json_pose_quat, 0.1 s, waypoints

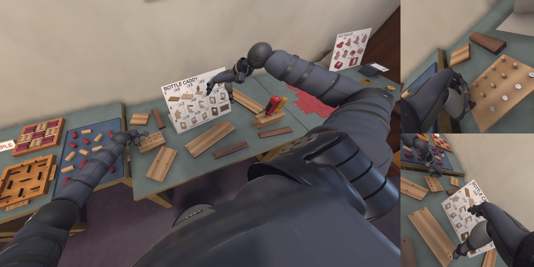R 471 -361 316, 0 0 -100, 88 48 0, 96, tips 15 -12 123, 21 106 124, 4 106 125, -13 107 122, -28 104 102. L 652 62 29, 0 0 -100, -98 22 0, 0, tips 18 -36 106, 19 -54 107, 6 -44 67, -10 -40 59, -21 -40 54. Base. Head -31 56. Camera 111 -37 721, 48 -29 -83, -52 -85 0
{"right": {"position": [0.471, -0.361, 0.316], "rotation": [0.000, -0.511, -0.860, 0.001], "gripper": 0.096, "thumb": [0.015, -0.012, 0.123], "index": [0.021, 0.106, 0.124], "middle": [0.004, 0.106, 0.125], "ring": [-0.013, 0.107, 0.122], "little": [-0.028, 0.104, 0.102]}, "left": {"position": [0.652, 0.062, 0.029], "rotation": [0.001, -0.624, 0.781, -0.001], "gripper": 0.000, "thumb": [0.018, -0.036, 0.106], "index": [0.019, -0.054, 0.107], "middle": [0.006, -0.044, 0.067], "ring": [-0.010, -0.040, 0.059], "little": [-0.021, -0.040, 0.054]}, "base": [0.000, 0.000, 0.000], "head": [-0.549, 0.973]}

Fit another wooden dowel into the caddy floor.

{"right": {"rotation": [0.001, -0.512, -0.859, -0.004]}, "left": {"position": [0.651, 0.062, 0.033], "rotation": [0.001, -0.628, 0.779, 0.001], "thumb": [0.018, -0.040, 0.104], "index": [0.020, -0.051, 0.106], "middle": [0.006, -0.044, 0.064], "ring": [-0.010, -0.041, 0.057], "little": [-0.021, -0.041, 0.052]}}
